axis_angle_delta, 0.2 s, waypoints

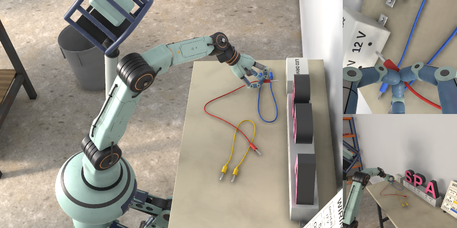R 495 434 903, 66 13 -74, -73 -14 -67, 1, tips 0 -8 130, 9 2 134, -8 2 133. Base. Camera 813 -894 2227, -33 60 -73, 93 35 -14

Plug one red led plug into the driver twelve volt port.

position: 0.8 0.2 -0.6; rotation: 0.84 -0.02 0.54 0.4; gripper: 0.0; thumb: 0.0 0.6 -0.5; index: -1.7 -0.7 -1.4; middle: 1.6 -0.6 -1.3
base: 0.0 0.0 0.0
